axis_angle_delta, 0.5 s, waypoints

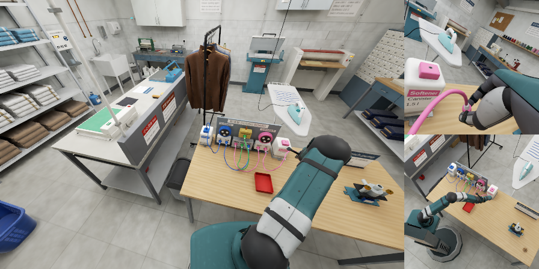R 544 -529 983, 31 -11 -94, 45 -86 25, 4, tips 15 34 125, 15 60 126, 7 45 63. Base. Camera 22 167 1726, 72 -5 -69, -7 -100 0

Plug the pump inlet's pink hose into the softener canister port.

position: 8.5 0.4 5.3; rotation: 0.69 -0.54 -0.48 20.9; gripper: 0.0; thumb: 0.1 1.1 -0.4; index: 0.1 -0.8 -0.2; middle: 0.0 0.0 0.0
base: 0.0 0.0 0.0
